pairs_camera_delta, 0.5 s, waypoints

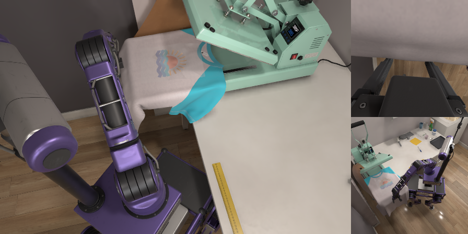R -263 -167 1268, 6 54 84, 20 82 -54, 70. Camera 1033, -6 -53 -85

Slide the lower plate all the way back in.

position x=+92 y=-19 z=+5 rotation rx=+0.1 ry=+0.1 rz=-0.3
